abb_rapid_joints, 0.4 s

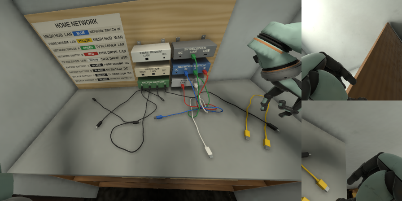R joints 136 59 -115 89 -123 145 -84, 530 -259 143, -13 5 -99, -38 -92 1, 16, tips 13 19 104, 13 60 105, 6 37 62. L joints 120 84 -42 99 -96 25 136, 536 170 620, 96 -26 12, 28 79 -54, 15, tips 13 -20 104, 13 -59 105, 5 -36 62. Torso joints 114. Base. Head 17 27. Camera 246 27 415, 67 25 -70, 27 -96 -9
T_ROB_R: MoveAbsJ [136.4,58.8,-114.8,88.7,-123.3,145.3,-83.7], vmax, fine, tool0;
T_ROB_R: g_MoveTo 16.3;
T_ROB_R: Set_thumb [12.8,19.2,104.2];
T_ROB_R: Set_index [13.1,59.6,105.3];
T_ROB_R: Set_middle [5.7,36.6,61.9];
T_ROB_L: MoveAbsJ [119.8,83.9,-41.5,98.6,-95.8,24.6,135.5], vmax, fine, tool0;
T_ROB_L: g_MoveTo 15.1;
T_ROB_L: Set_thumb [12.5,-19.7,104.2];
T_ROB_L: Set_index [12.5,-58.9,104.9];
T_ROB_L: Set_middle [5.3,-36.0,62.4];
Set_torso [113.6];
Set_base [0.0,0.0,0.0];
Set_head [16.7,27.3];

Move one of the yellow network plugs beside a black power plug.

T_ROB_R: MoveAbsJ [124.1,58.8,-108.6,91.7,-123.2,136.5,-71.5], vmax, fine, tool0;
T_ROB_R: g_MoveTo 16.4;
T_ROB_R: Set_thumb [13.0,18.8,104.1];
T_ROB_R: Set_index [13.0,59.9,105.5];
T_ROB_R: Set_middle [5.7,36.6,62.0];
T_ROB_L: MoveAbsJ [119.7,83.9,-41.5,98.6,-95.8,24.5,135.6], vmax, fine, tool0;
T_ROB_L: Set_thumb [13.2,-19.0,104.1];
T_ROB_L: Set_index [12.4,-58.7,104.9];
T_ROB_L: Set_middle [5.2,-36.1,62.7];
Set_base [0.0,0.1,0.0];
